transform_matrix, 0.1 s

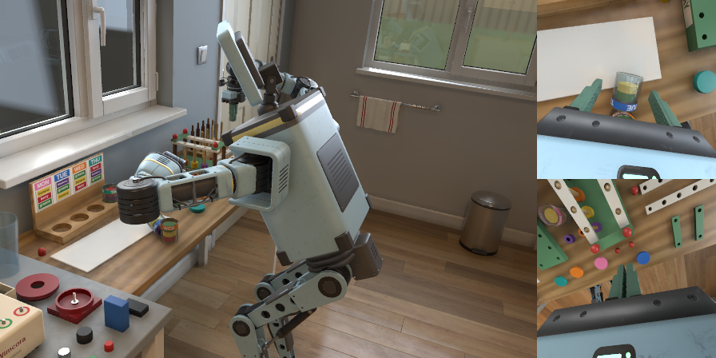R 438 -390 255, 0 0 -100, -17 -99 0, 3. L 418 206 84, 38 -19 -90, -45 -89 0, 82. Base. Camera -396 1418 832, 31 -87 -39, -92 -37 9
right matrix: 0.985 -0.173 0.002 0.438 -0.173 -0.985 0.002 -0.390 0.001 -0.002 -1.000 0.255; gripper: 0.003
left matrix: 0.810 -0.447 0.379 0.418 -0.403 -0.894 -0.193 0.206 0.425 0.004 -0.905 0.084; gripper: 0.082
base: 0.000 0.000 0.000

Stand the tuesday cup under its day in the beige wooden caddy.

right matrix: 0.985 -0.172 0.002 0.438 -0.172 -0.985 0.002 -0.390 0.001 -0.002 -1.000 0.255; gripper: 0.006
left matrix: 0.811 -0.446 0.378 0.414 -0.403 -0.895 -0.193 0.203 0.425 0.004 -0.905 0.067
